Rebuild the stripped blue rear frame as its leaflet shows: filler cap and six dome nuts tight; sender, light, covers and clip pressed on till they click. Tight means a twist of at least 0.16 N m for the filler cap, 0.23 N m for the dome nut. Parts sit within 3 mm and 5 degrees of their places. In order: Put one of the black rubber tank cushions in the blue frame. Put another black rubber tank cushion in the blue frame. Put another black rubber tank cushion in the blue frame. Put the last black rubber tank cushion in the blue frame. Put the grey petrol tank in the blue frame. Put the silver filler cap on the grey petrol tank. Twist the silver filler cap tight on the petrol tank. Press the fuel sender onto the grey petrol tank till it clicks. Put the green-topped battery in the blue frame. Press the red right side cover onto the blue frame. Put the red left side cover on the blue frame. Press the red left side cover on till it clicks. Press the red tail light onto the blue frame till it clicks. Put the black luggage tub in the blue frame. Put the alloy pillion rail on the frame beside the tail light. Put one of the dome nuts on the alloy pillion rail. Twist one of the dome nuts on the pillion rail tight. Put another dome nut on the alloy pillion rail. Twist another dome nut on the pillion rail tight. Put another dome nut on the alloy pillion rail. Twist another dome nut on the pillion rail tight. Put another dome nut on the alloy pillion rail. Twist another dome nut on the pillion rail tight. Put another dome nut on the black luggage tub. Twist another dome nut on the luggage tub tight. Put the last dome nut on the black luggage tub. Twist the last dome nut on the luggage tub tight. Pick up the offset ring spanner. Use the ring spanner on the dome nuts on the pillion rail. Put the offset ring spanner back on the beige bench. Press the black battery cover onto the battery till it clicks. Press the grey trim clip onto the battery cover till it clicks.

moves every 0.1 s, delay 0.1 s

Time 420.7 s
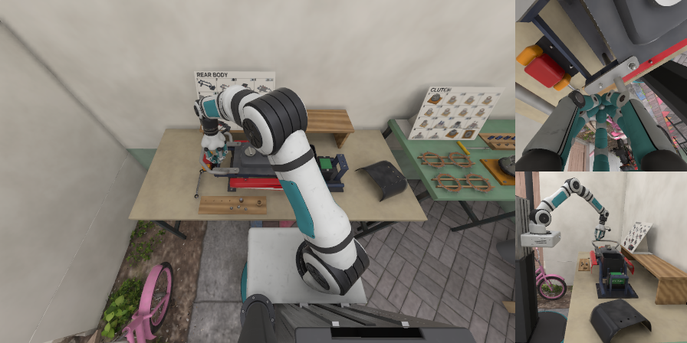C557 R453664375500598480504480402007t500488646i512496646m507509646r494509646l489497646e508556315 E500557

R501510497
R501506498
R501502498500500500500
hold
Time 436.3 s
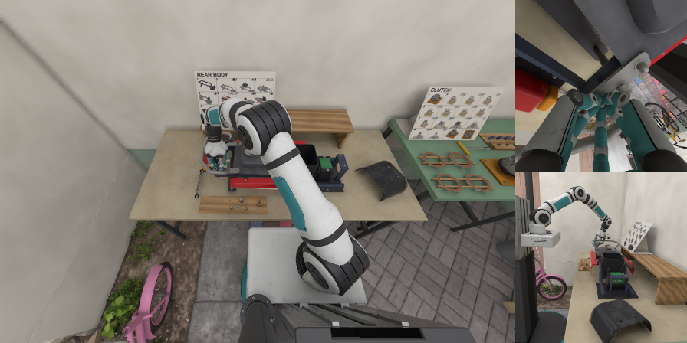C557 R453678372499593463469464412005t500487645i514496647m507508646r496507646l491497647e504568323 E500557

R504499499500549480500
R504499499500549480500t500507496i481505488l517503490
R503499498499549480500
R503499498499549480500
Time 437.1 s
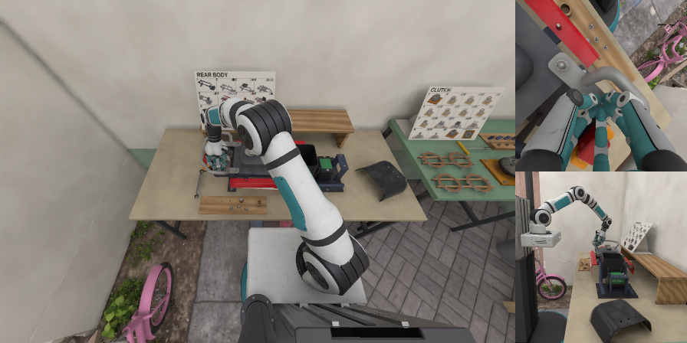C557 R453677373499593464402506518004t500487645i513496646m506507646r495507646l489500647e504567323 E500557

R503500496499549480500
R502500496499549480500
R502500496499549480500t500508496m491490492r506492494l520499488
R502500495499549481500
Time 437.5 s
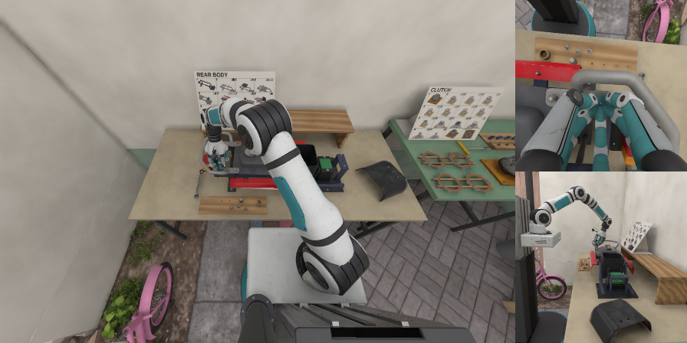C557 R453677373500593464451532581004t500487645i511497646m505507645r495506646l490499647e504567323 E500557

R501500495499549481500
R501501495499549480500
R500502496499549480500t500506497i489503494m493492494r505494496l515501491
R500502496499549480500t500502498i494501497m495496496r503498498l511500494
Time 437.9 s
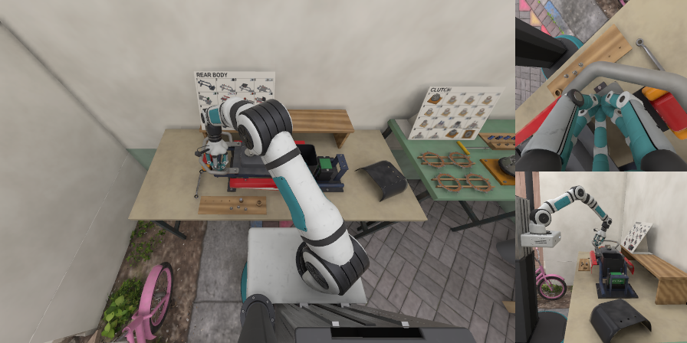C557 R453677373500593463516536592003t500488645i510497645m505507645r494506645l491497646e504567323 E500557

R500502496499550481500
R500503496500550480500
R500503496500549480500t500501500i495502498m496495497r503496498l514500493
R500503496500549480500l514500492
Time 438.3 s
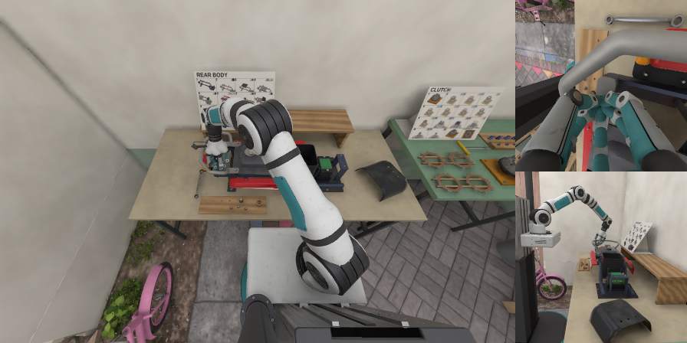C557 R453677373500593463581522555003t500488644i509496644m504507645r495507646l490498647e504567323 E500557

R500503496499549481500i496503498m497496498
R500503496499549481500r502494497
R500504497500549480500r505493495
R500504497500549480500m497495497
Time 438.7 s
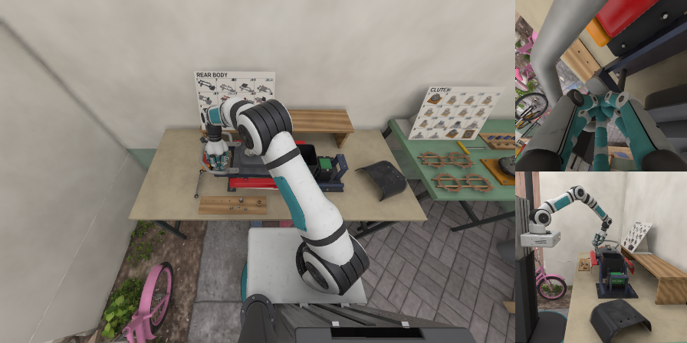C557 R453677373499593463599496487004t500489644i509496645m505507645r494508647l490498647e504567323 E500557

R500504497500546481500m497496497l512499493
R500504497500530488500t499500500l513499493
Rt500501500i497504498m496496497r503493496
hold
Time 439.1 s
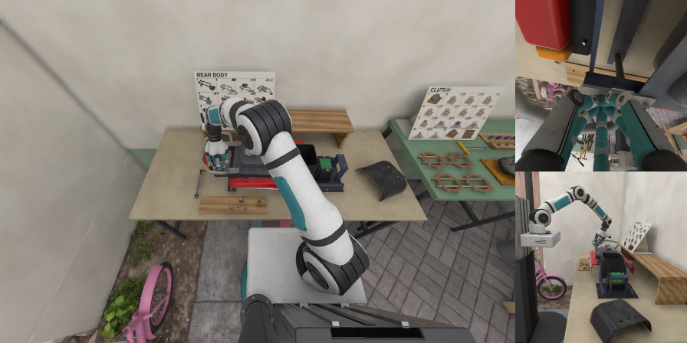C557 R453677373500593463571474434003t500489644i509496645m506507645r495508646l491498646e504567323 E500557

Ri497504499l512498494
Ri498503499m496496497r503495497l509499496
R501503498i499501500m498499499r501498499l503500499
Rt500499500i500499500m501500500r500501500l499500500
R500502498i501499500
R500501497t500498500i502499500m501501500r500501500
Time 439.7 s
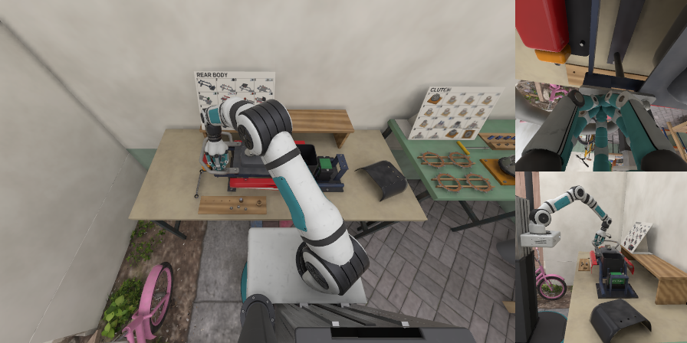C557 R453677373500593463570474433005t500489644i509496644m506508646r494509647l489499647e504567323 E500557

R501499497500499501500t500498500r499501499l500499499
R501499498500495502500t500496500i504498500m502502499r498502499l498498499
R501499498500479508500t500496500i504498500m502502499l497498499
R501499499500462515500t500498500i504499500r498502500l497499500
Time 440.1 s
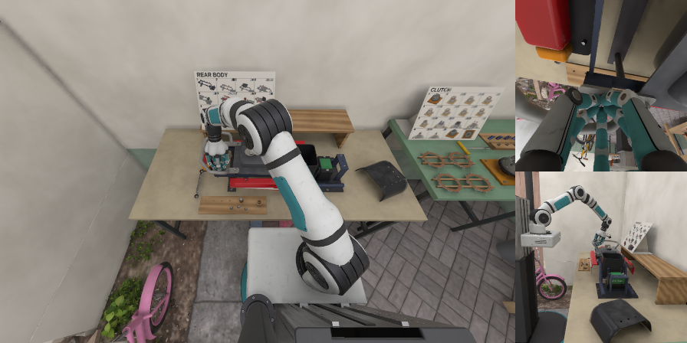C557 R453677372500593463575475438010t500486644i512495644m508510645r493511646l488498646e504567323 E500557

R501498499500454519500t500501500
R501498499499452520500i500500501m500501501l499499501
R501499499500452520500t500499501i500500501m501503501r498503500l497498500
R501499499500452520500t500498502i501500502l497498501
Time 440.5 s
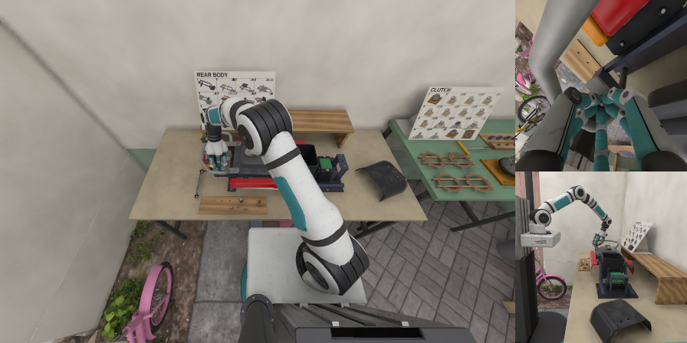C557 R453677372499593463600504509014t500485644i515494645m509512646r492513646l486496646e504567323 E500557

R501499499500451519500r498502501
R501499498500451519500t500499501l495499502
R501499498500452520500
R501499499500452520500l496499501
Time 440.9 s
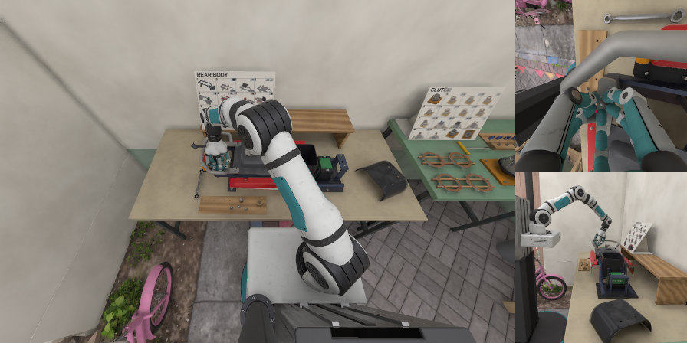C557 R453677372500593463572526565018t500483646i516494646m510514646r490515647l484495646e504567323 E500557

R502499500500452520500t500499500l499500501
R501499499500451519500m501501501l501500500
R501499499500451519500i501500500
R501499499500452520500
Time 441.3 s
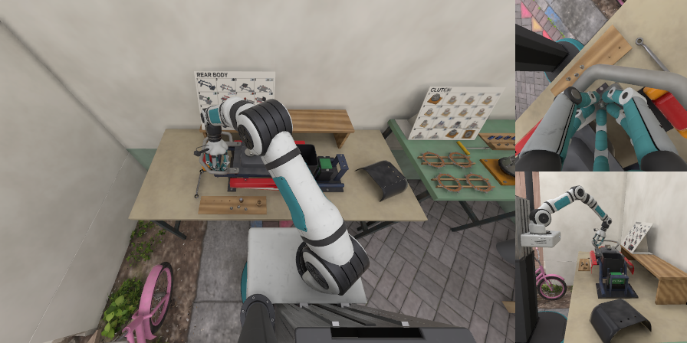C557 R453677372500593463503537593019t500483646i516494647m510514646r490515647l482494647e504567323 E500557

R501499499500452520500
R501499499500452520500
R501499499500452519500
R501499499500452519500
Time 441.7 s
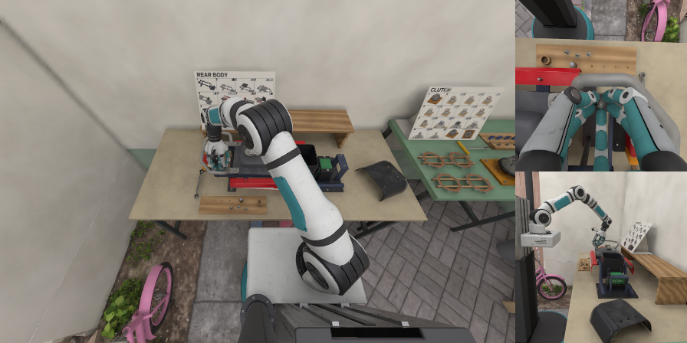C557 R453677372499593462433527569020t500482646i517494646m511514647r490515647l483494647e504567323 E500557

R501499498500451520500
R501499498500451520500
R501499498500451520500
R501499498501452519500i503498502
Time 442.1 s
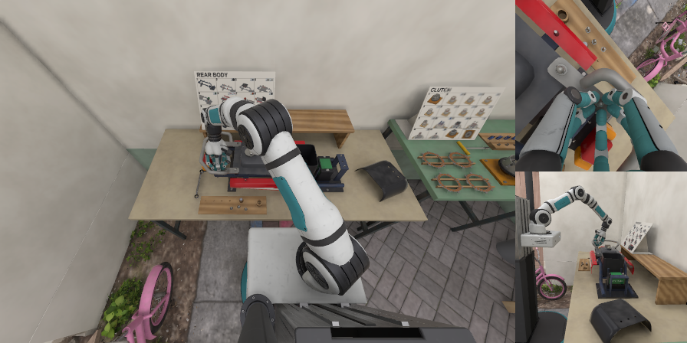C557 R453677372500593462400502506020t500482646i515495646m511514647r490515647l483494647e504567323 E500557

R501499498501452519500i503498502
R501499499500452520500i501500501
R501499499500451520500
R502499499500451520500i499501499
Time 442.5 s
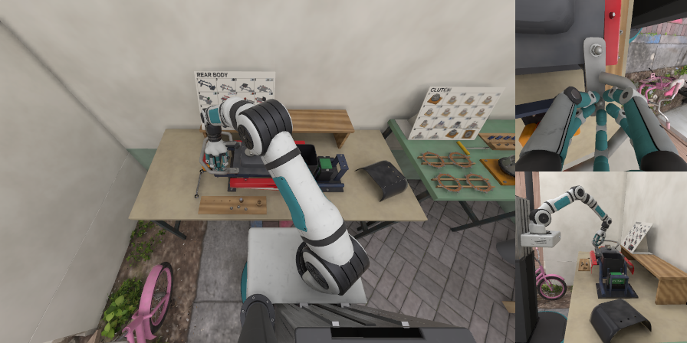C557 R453677372499593462424475440019t500482646i518494647m508514646r490515647l483494647e504567323 E500557

R501499498500452519500m503501501
R501501498500452519500m504502501
R501502498500451520500
R501502499500457518500m502502501
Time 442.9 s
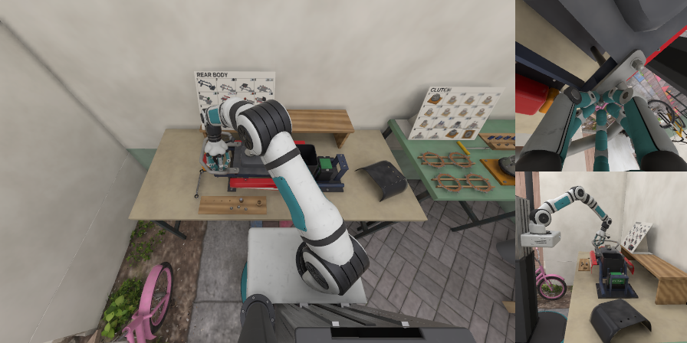C557 R453677372500593462491462408020t500482646i517495646m511514646r490515647l483494647e504567323 E500557

R501500499501476510500m500501500
R501499499501492503500m499500500r500501500
hold
hold
